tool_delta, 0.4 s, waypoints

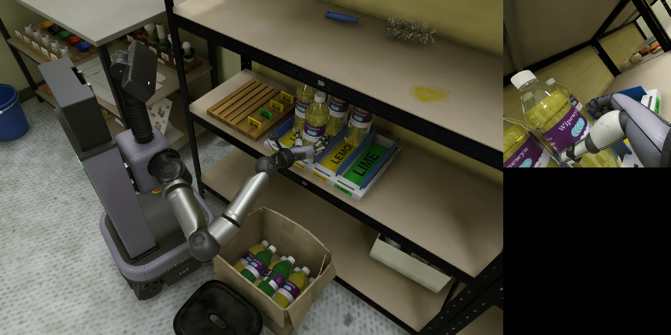R 195 789 867, 35 -1 94, 94 -1 -35, 80, tips 12 -7 104, 18 85 106, 3 86 106, -11 86 102. Base. Camera 1521, 0 74 67, 100 0 0

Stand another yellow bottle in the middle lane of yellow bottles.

R482504496507500501499t500500500i500500500m500500500r500499500 B500500500
